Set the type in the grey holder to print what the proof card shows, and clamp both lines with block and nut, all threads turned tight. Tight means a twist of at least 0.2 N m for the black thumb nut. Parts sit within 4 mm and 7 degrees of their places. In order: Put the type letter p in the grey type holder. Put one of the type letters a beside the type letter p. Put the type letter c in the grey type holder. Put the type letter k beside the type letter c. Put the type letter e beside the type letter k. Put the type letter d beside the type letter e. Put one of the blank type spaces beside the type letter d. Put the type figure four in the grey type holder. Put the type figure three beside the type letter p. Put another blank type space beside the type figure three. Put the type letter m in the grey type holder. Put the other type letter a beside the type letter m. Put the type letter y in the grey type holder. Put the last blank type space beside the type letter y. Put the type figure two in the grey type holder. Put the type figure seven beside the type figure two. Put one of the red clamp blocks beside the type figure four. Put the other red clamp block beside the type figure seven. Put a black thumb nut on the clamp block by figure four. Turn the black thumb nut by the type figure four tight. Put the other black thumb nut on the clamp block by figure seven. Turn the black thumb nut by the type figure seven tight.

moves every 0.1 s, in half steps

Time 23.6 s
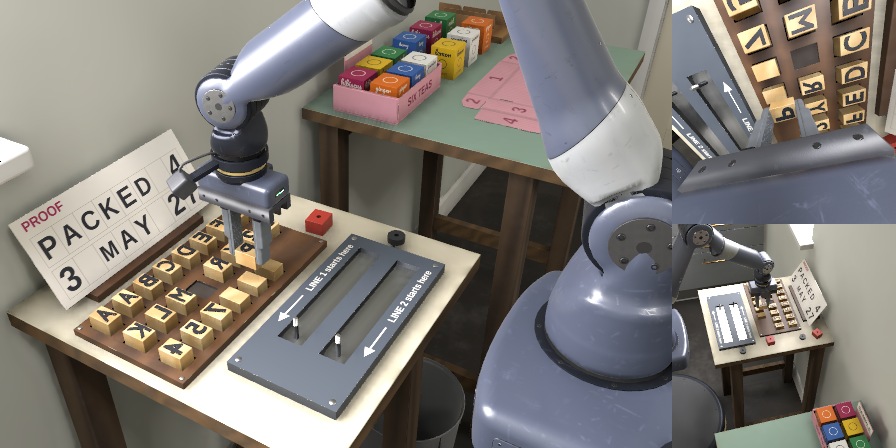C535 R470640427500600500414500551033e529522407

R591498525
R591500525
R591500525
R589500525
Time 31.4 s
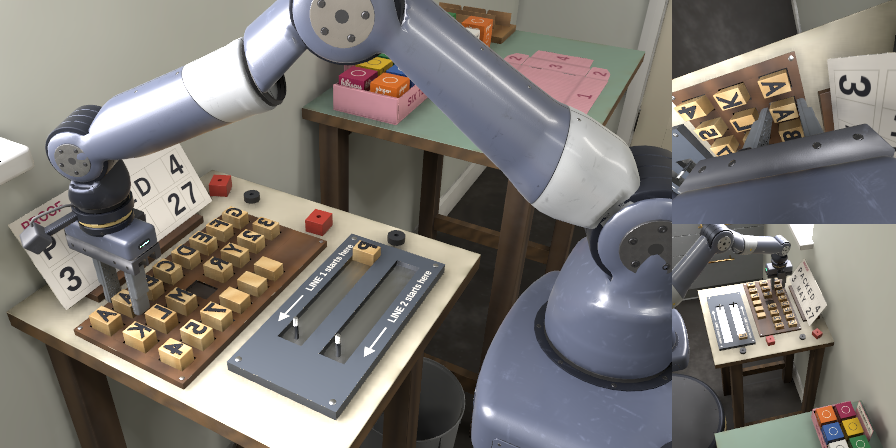C535 R431649413501600500414501551034e502546401

R504498501
hold
hold
hold
R502474500
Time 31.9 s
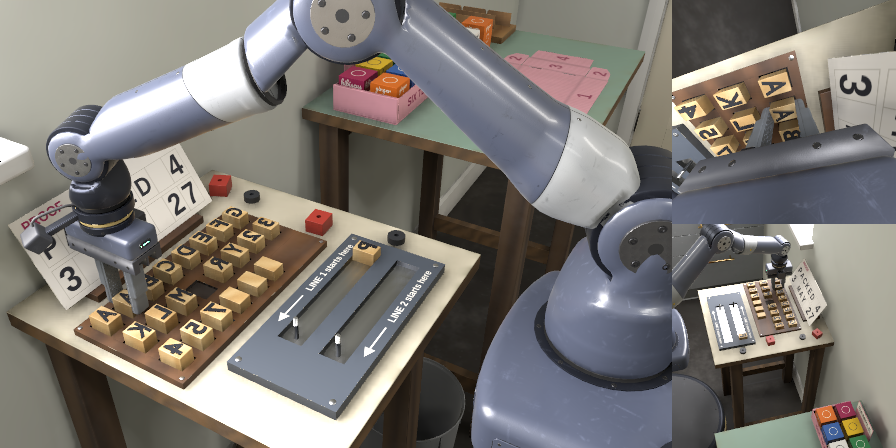C535 R431649413501600500414501551033e502546402

R506452501
R529454508
R558472516
R581486521
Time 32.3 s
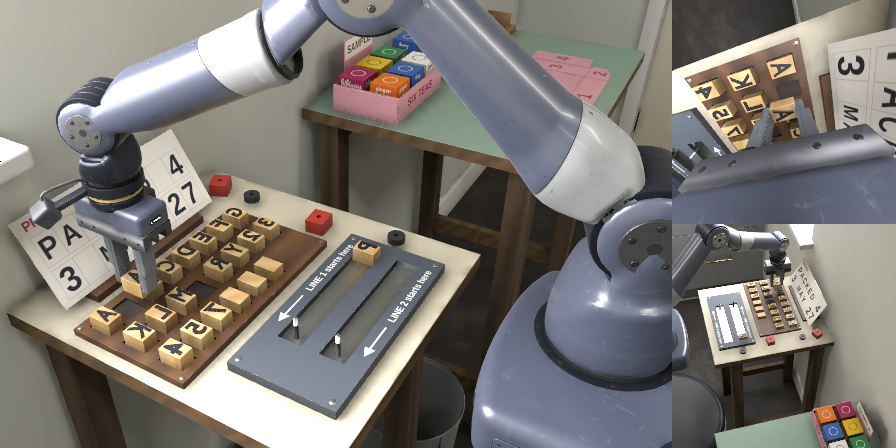C535 R437641415501600500414501551033e508539402

R599494525
R603498526
R603498526
R603498526
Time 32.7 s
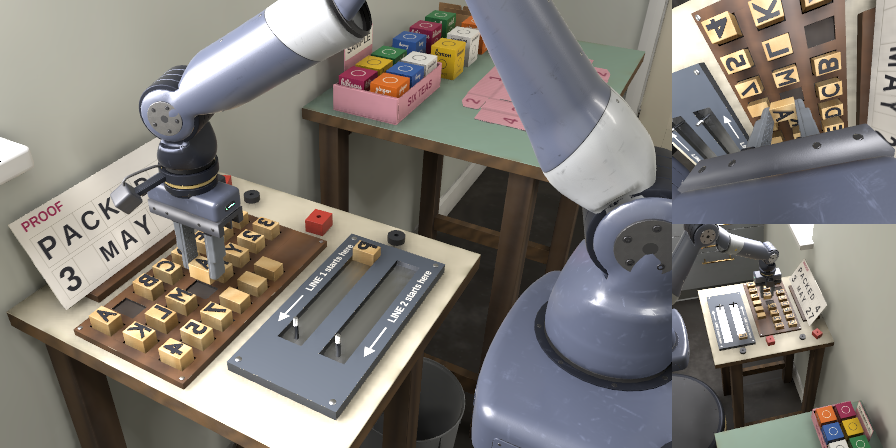C535 R458640421501600500414500551033e521527404

R605498526
R605498526
R605498526
R604500528
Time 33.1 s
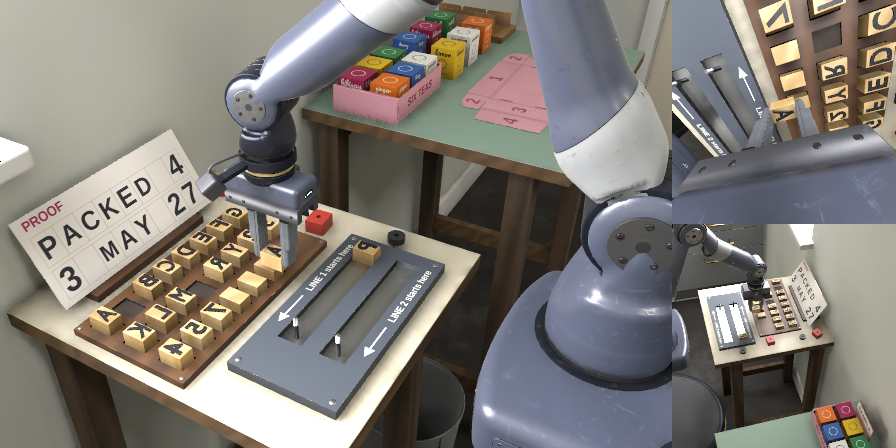C535 R481640426500600500414500551033e535519406

R600500528
R591502523
R580504519
R558506514500500498500
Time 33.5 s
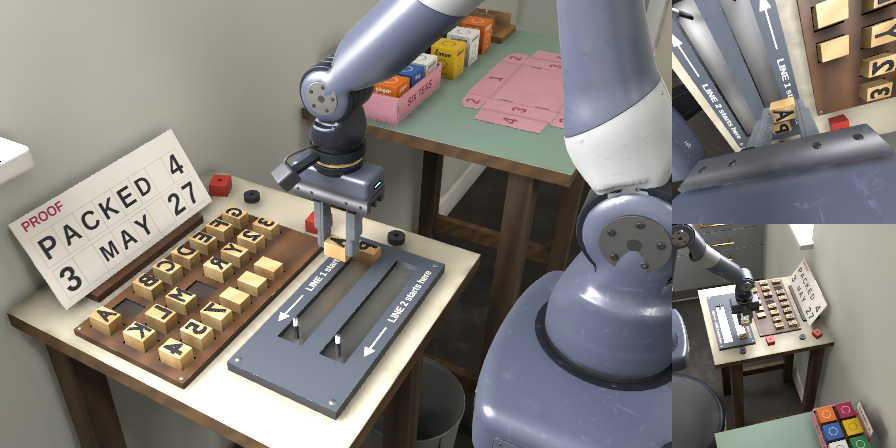C535 R499640431500600500414501551033e546514407

R537510510
R517518506
R506526501
R502524502
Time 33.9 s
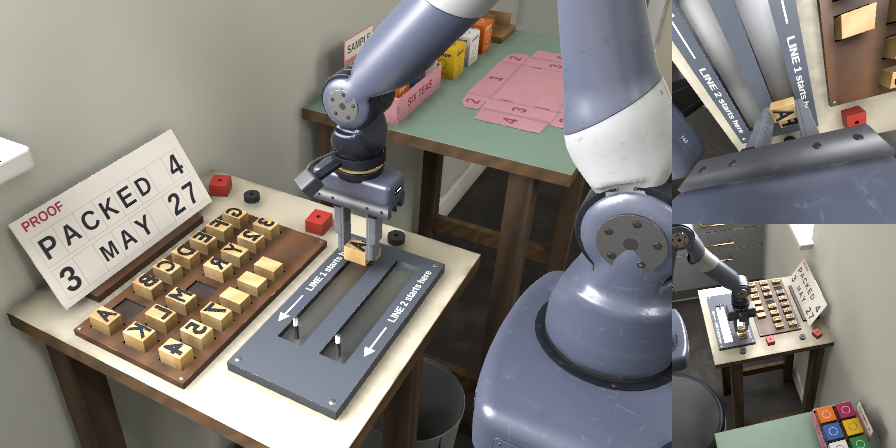C535 R506644433501600500414501551033e545515409

R502516502
R501508504
hold
R502500500
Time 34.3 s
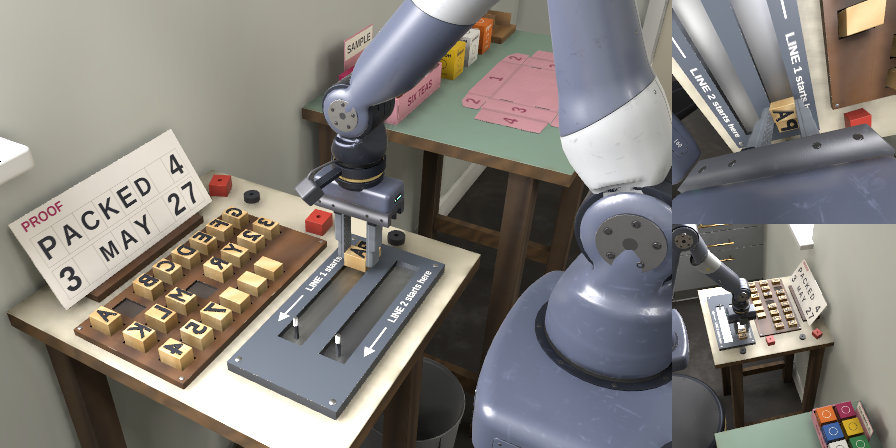C535 R506647433501600500414501551033e543516410

R504502499
R504506501
R503510505
hold
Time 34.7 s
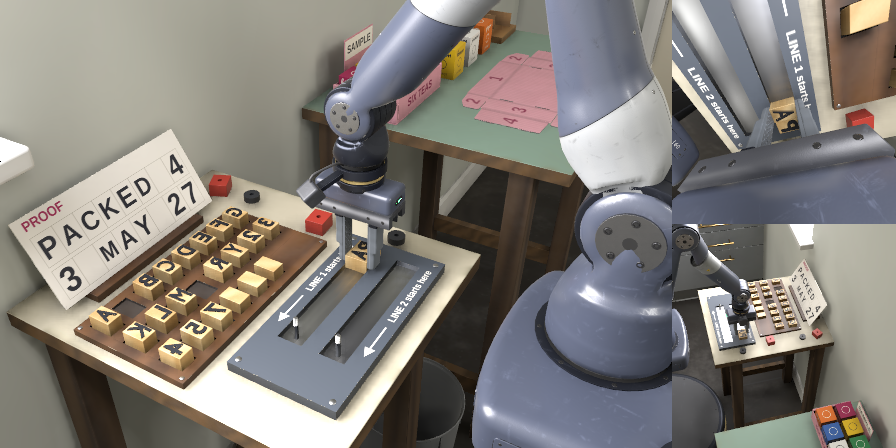C535 R507648434501600500414501551033e542516411

hold
hold
R502502502500500500511
hold
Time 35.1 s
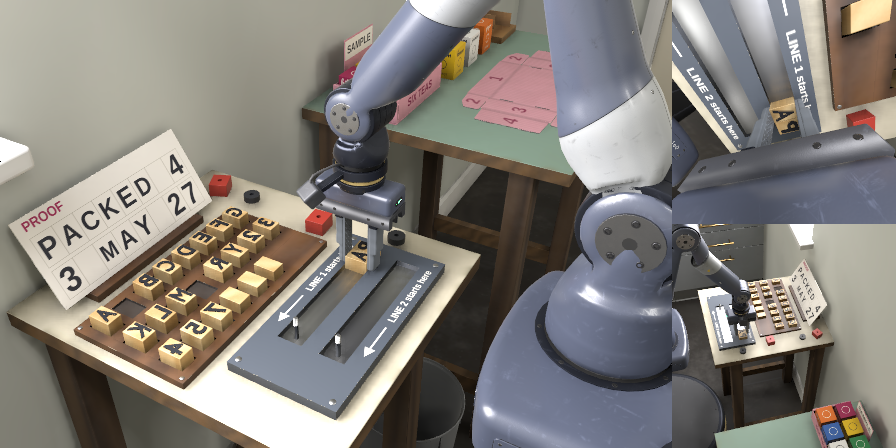C535 R507648434501600499414501551037e542516411

hold
hold
R502486500
R502464500
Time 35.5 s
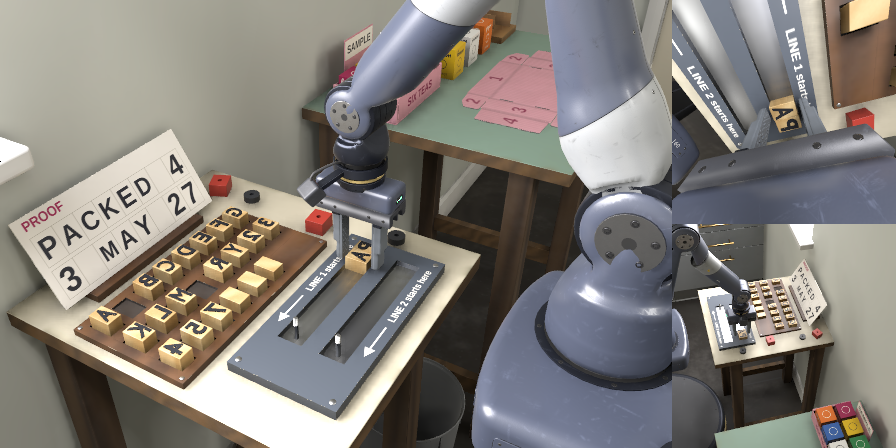C535 R507646434501600499414501551044e543516411

R484458499
R456472497
R427486495
R407494495
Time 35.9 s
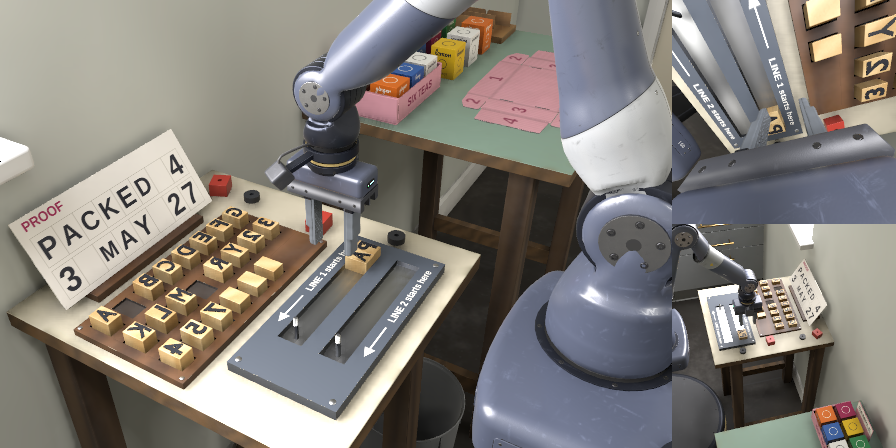C535 R495641433501600500414501551044e542516408

R397498494
R393500494
R393500494
R393498494
